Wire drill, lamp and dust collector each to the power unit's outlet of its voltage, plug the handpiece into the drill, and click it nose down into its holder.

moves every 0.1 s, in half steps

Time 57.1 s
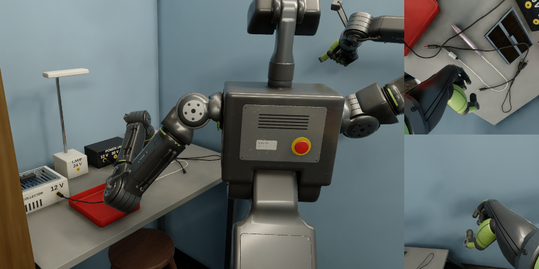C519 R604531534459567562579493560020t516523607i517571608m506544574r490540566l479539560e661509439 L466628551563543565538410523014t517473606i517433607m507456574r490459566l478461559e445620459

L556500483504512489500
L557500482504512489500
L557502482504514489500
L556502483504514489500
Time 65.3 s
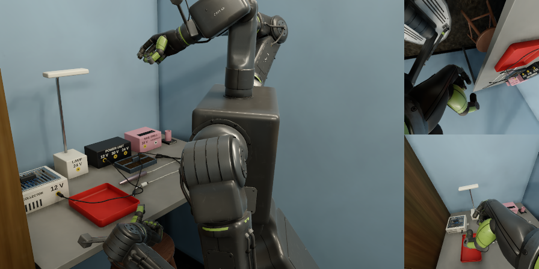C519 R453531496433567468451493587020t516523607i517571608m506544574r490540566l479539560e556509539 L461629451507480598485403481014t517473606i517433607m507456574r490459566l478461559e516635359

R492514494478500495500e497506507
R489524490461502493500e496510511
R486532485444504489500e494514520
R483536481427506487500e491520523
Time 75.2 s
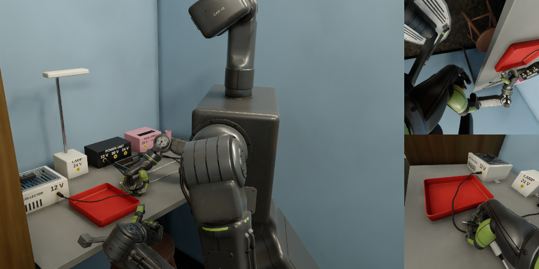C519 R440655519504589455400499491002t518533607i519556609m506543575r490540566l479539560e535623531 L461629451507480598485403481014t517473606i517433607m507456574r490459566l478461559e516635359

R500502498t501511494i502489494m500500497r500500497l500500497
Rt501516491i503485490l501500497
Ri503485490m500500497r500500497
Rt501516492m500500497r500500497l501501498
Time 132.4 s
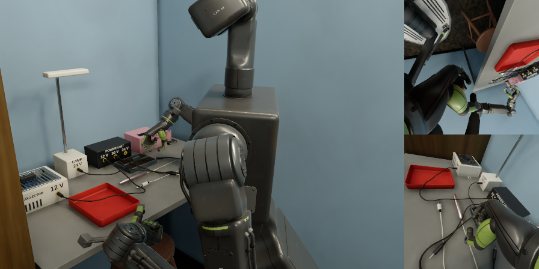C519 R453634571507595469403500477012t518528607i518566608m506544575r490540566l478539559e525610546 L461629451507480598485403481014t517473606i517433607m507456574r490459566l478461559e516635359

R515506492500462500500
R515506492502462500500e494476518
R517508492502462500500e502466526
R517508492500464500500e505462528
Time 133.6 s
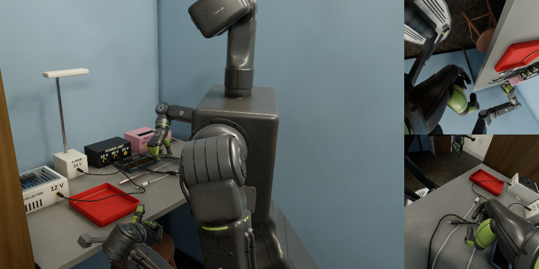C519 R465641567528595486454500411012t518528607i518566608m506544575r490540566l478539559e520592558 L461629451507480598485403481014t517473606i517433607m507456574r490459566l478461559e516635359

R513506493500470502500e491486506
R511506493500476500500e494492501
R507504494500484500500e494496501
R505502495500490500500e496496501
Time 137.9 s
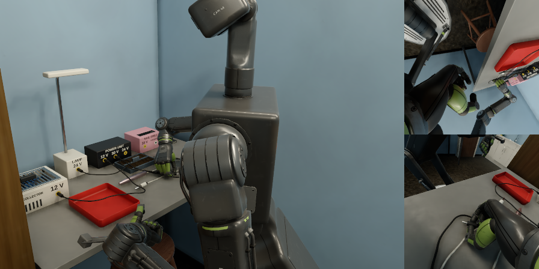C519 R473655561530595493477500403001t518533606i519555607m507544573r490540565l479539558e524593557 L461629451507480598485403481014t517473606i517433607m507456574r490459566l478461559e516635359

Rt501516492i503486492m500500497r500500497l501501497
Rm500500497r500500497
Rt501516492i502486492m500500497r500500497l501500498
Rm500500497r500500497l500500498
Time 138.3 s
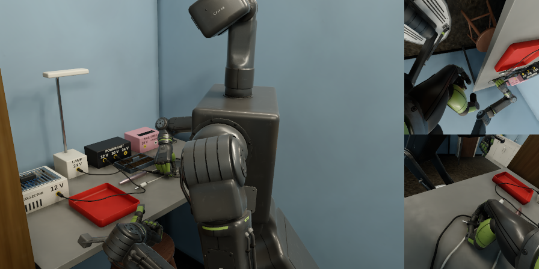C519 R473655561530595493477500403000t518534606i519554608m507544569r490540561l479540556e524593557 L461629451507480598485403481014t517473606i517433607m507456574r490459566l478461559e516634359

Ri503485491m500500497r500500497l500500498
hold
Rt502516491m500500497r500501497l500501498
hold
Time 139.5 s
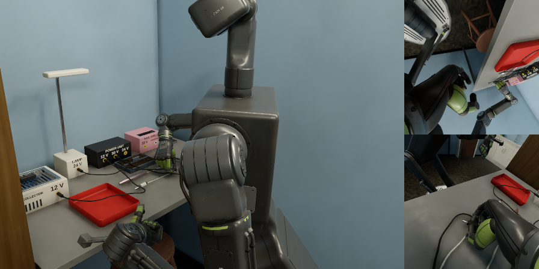C519 R473651562530595493477500403000t518535606i519554608m507545563r490543555l478542551e525591558 L461629451507480598485403481014t517473606i517433607m507456574r490459566l478461559e516635359

R501472506
R501478504
R500486502
hold
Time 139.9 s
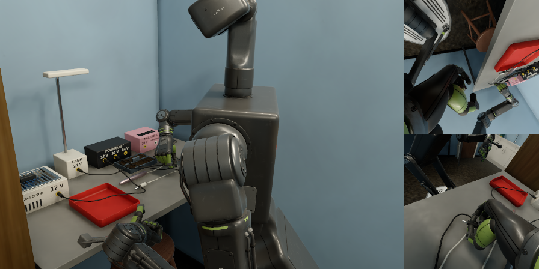C519 R474647564530595493477500403000t518535606i519554608m507545563r490543555l478542551e526589559 L461629451507480598485403481014t517473606i517433607m507456574r490459566l478461559e516634359

hold
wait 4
R500500498
hold
R500498498
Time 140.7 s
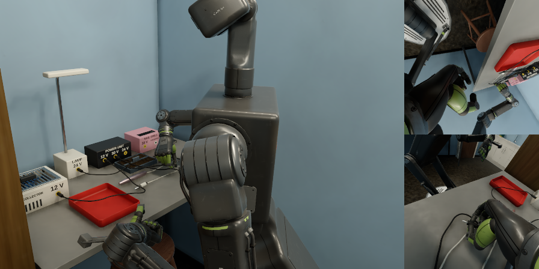C519 R474647563530595493477500403000t518535606i519554608m507545563r490543555l478542551e525589559 L461629451507480598485403481014t517473606i517433607m507456574r490459566l478461559e516634359

hold
Rt503524484i505478483
R498496500502502500500
R494494501502506500500t503525483
R492492502500512500500
R491490504500518500500
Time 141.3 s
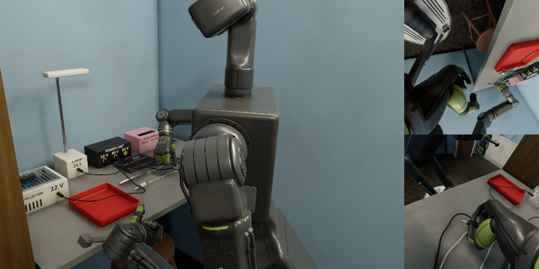C519 R473646564530595492472500404000t518535607i519554608m507545563r490543555l478542551e525589559 L461629451507480598485403481014t517473606i517433607m507456574r490459566l478461559e516634359

R487486507500524500500
R483484508502528500500
R482484510502530500500
R480484511500534500500
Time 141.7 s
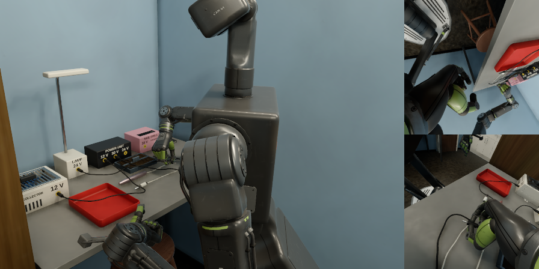C519 R469644566528595487453501412000t518535607i519554608m507545563r490543555l478542551e527587560 L461629451507480598485403481014t517473606i517433607m507456574r490459566l478461559e516634359

R480482511500534500500
R480482511502534500500
R482484510502534500500
R481484509502534500500
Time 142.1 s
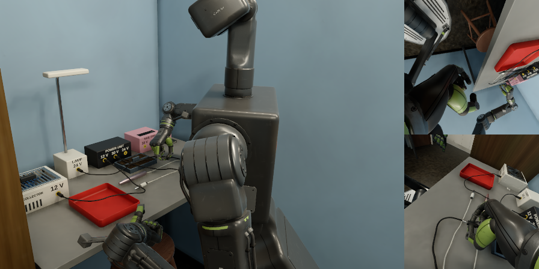C519 R465641568524595482435502424000t518535607i519554608m507545563r490543555l478542551e530585560 L461629451507480598485403481014t517473606i517433607m507456574r490459566l478461559e516634359

R483486508500534500500
R485488508500530500500
R487488507502524501500e515482505
R491490504502520500500e512480505
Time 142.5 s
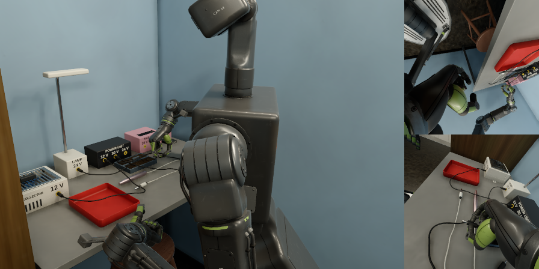C519 R461638570519595477418503443000t518535607i519554608m507545563r490543555l478542551e533582561 L461629451507480598485403481014t517473606i517433607m507456574r490459566l478461559e516635359

R492492502500514500500e507488503
R496494501500510500500e504498501
R498496500e504500499
hold
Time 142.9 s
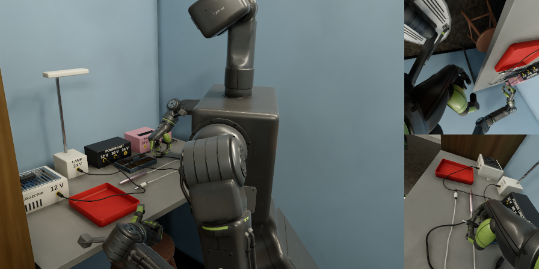C519 R460637571517595475413503450000t518535607i519554608m507545563r490543555l478542551e535581561 L461629451507480598485403481014t517473606i517433607m507456574r490459566l478461559e516635359

R500498498
hold
hold
Re498530490
Re495558481
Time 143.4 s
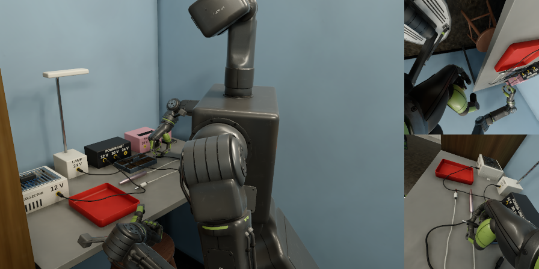C519 R460637571517595475413503450000t518535607i519554608m507545563r490543555l478542551e534583561 L461629451507480598485403481014t517473606i517433607m507456574r490459566l478461559e516634359

Re488568476
R500498498e481566474
Re475562471
R497498497e468560469
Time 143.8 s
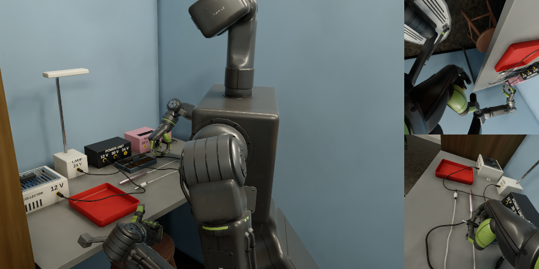C519 R460637571517595475413502450000t518535607i519554608m507545563r490543555l478542551e531597555 L461629451507480598485403481014t517473606i517433607m507456574r490459566l478461559e516635359

Re462556468
Re462544470
hold
hold
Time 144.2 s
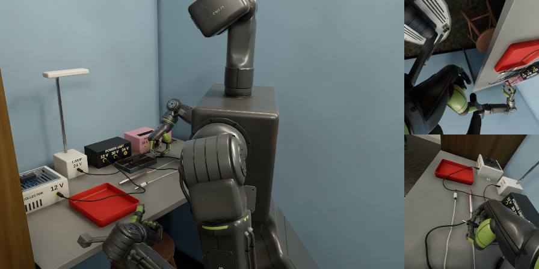C519 R460637571517595475413502450000t518535607i519554608m507545563r490543555l478542551e524606549 L461629451507480598485403481014t517473606i517433607m507456574r490459566l478461559e516634359

hold
hold
R500496498500504500500
R496494499500508500500e509496504
R494494501500514500500e516492506
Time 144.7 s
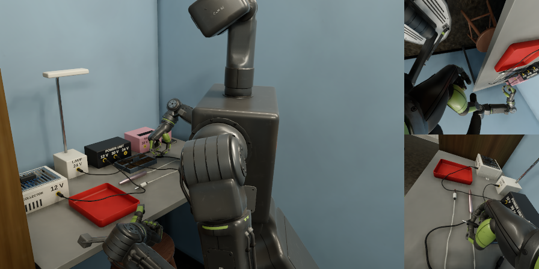C519 R459637571516595475412503453000t518535607i519554608m507545563r490543555l478542551e525606550 L461629451507480598485403481014t517473606i517433607m507456574r490459566l478461559e517634359

R493492504500520500500
R489488507500528500500
R487488507500534500500
R485488508502536500500
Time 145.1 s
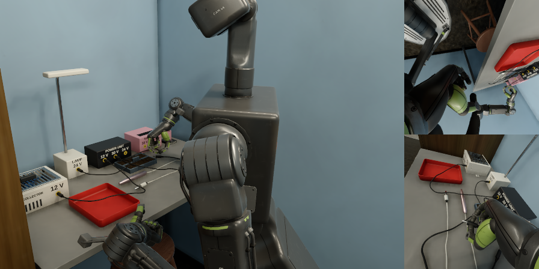C519 R457635573511595472404503471000t518535607i519554608m507545563r490543555l478542551e528607549 L461629451507480598485403481014t517473606i517433607m507456574r490459566l478461559e516634359

R485488508502538500500
R485488508500538500500
R485490506500538500500
R485490506500538498500
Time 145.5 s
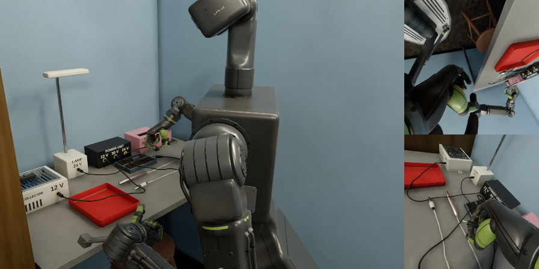C519 R453633574503596471400503499000t518535607i519554608m507545563r490543555l478542551e531609546 L461629451507480598485403481014t517473606i517433607m507456574r490459566l478461559e516634359

R487490505500538498500
R487490505500538498500
R487490505500538500500
R489490505500538500500
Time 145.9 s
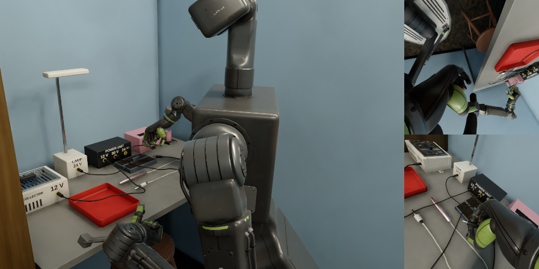C519 R450632576495595470404504528000t518535607i519554608m507545563r490543555l478542551e532612544 L461629451507480598485403481014t517473606i517433607m507456574r490459566l478461559e516634359

R490492502500538498500
R488494503500538498500
R488494503500538498500
R488494503500538498500
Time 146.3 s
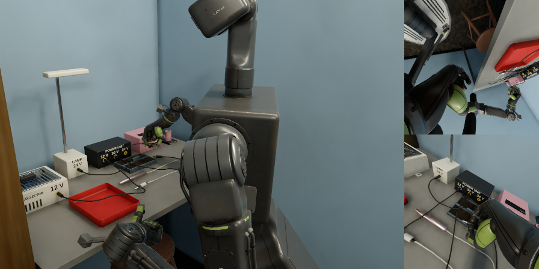C519 R448630577488595473416505555000t518535607i519554608m507545563r490543555l478542551e532615541 L461629451507480598485403481014t517473606i517433607m507456574r490459566l478461559e516634359

R488494503500538498500
R490494502500538498500
R490496502500538498500
R490496502500536498500
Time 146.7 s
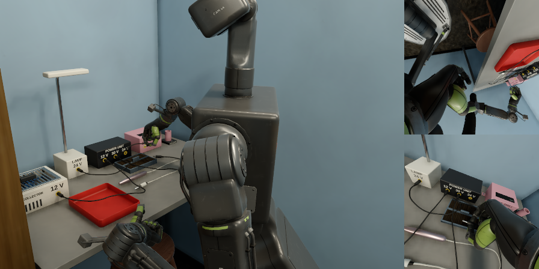C519 R445630578481595477436506576000t518535607i519554608m507545563r490543555l478542551e530617539 L461629451507480598485403481014t517473606i517433607m507456574r490459566l478461559e516634359

R490496502500536498500
R490498502500538498500
R490498500500538500500
R492498500500538500500
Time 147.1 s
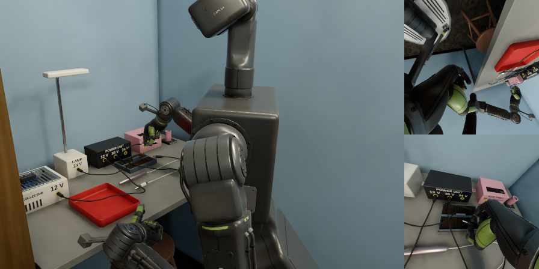C519 R443630579476596483460507591000t518535607i519554608m507545563r490543555l478542551e526619537 L461629451507480598485403481014t517473606i517433607m507456574r490459566l478461559e516634359

R492498500500538498500
R492500500498538499500
R492500502498538499500
R494500499500538498500
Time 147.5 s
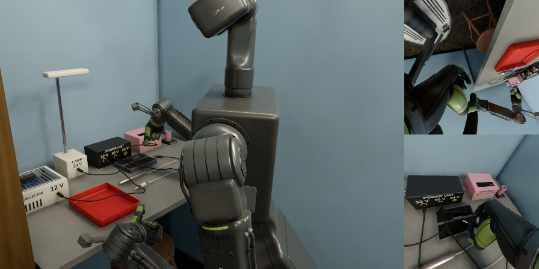C519 R441630580472595489488508599000t518535607i519554608m507545563r490543555l478542551e519621535 L461629451507480598485403481014t517473606i517433607m507456574r490459566l478461559e516634359

R494500499500538498500
R494502499498538500500
R494502499498536500500e456508480
R496502499500536498500
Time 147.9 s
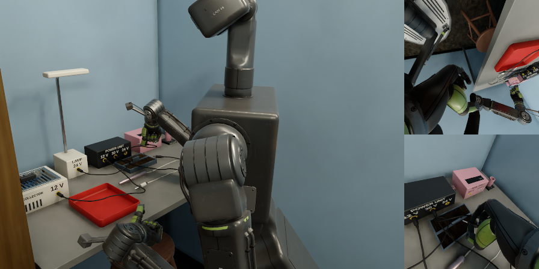C519 R440631581470595496516509598000t518535607i519554608m507545563r490543555l478542551e510622532 L461629451507480598485403481014t517473606i517433607m507456574r490459566l478461559e516634359

R495504497500538498500
R495504497500538500500
R496504499498538500500
R498506499498538500500
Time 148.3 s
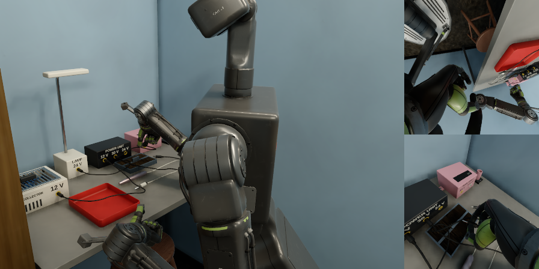C519 R439632581470595504541509591000t518535607i519554608m507545563r490543555l478542551e502622528 L461629451507480598485403481014t517473606i517433607m507456574r490459566l478461559e516635359

R497508497500536498500
R496512499500530498500
R494518501500526500500
R494520501498518500500
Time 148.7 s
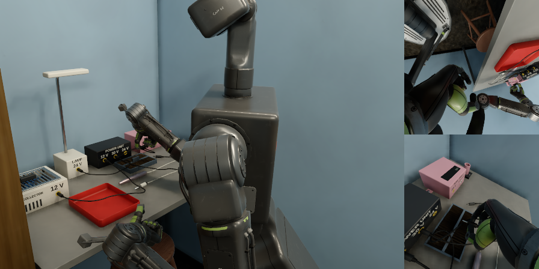C519 R438635582473596511564510576000t518535607i519554608m507545563r490543555l478542551e495621525 L461629451507480598485403481014t517473606i517433607m507456574r490459566l478461559e516635359

R494520501500512500500
R494516501500508500500
R496512501
R498504500
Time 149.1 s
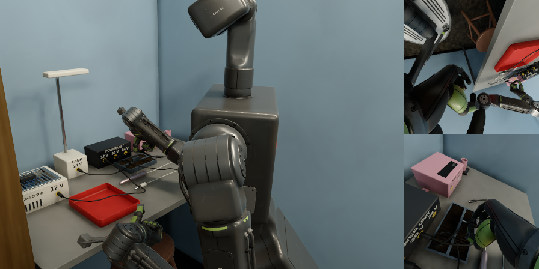C519 R437640583473596512569510572000t518535607i519554608m507545563r490543555l478542551e493621524 L461629451507480598485403481014t517473606i517433607m507456574r490459566l478461559e516635359

hold
R501498498
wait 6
R502496500
hold
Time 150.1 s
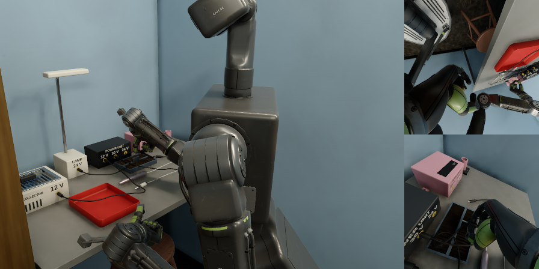C519 R437640583473596512569510572000t518535607i519554608m507545563r490543555l478542551e493621524 L461629451507480598485403481014t517473606i517433607m507456574r490459566l478461559e516635359

hold
R500496498
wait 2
R500492498
R500484500
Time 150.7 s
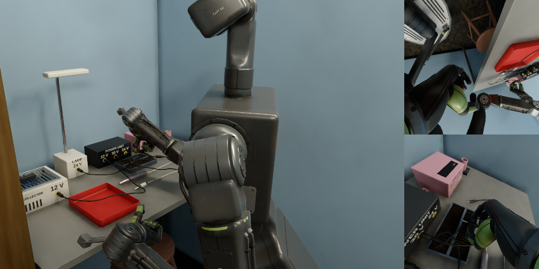C519 R437640583473596512569510572000t518535607i519554608m507545563r490543555l478542551e493621524 L461629451507480598485403481014t517473606i517433607m507456574r490459566l478461559e516635359

R495476503
R489472507
R481470515
R474472521e474470521
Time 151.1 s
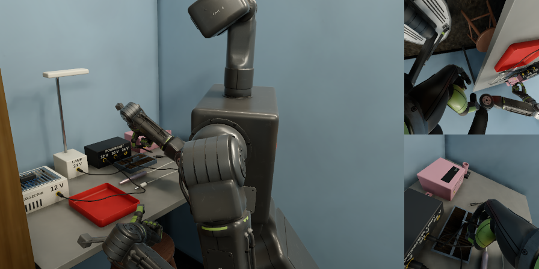C519 R435635584473596512569510572000t518535607i519554608m507545563r490543555l478542551e490618526 L461629451507480598485403481014t517473606i517433607m507456574r490459566l478461559e516635359

R467480524500502502500
R463494527
R467508524
R474518519
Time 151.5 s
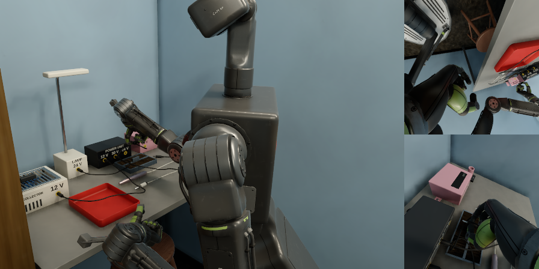C519 R428633590473596512569511571000t518535607i519554608m507545563r490543555l478542551e483611529 L461629451507480598485403481014t517473606i517433607m507456574r490459566l478461559e516634359

R482526512
R491532506
R498534500
R503534495
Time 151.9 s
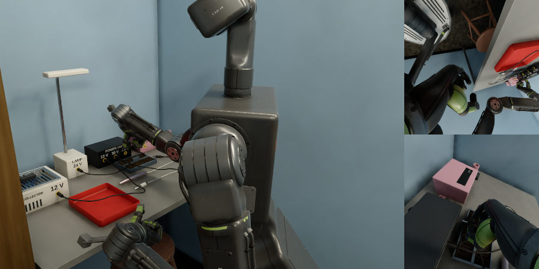C519 R424641593473596512569511571000t518535607i519554608m507545563r490543555l478542551e482611528 L461629451507480598485403481014t517473606i517433607m507456574r490459566l478461559e516634359

R508530492
R510524491
R510520491
R508514490
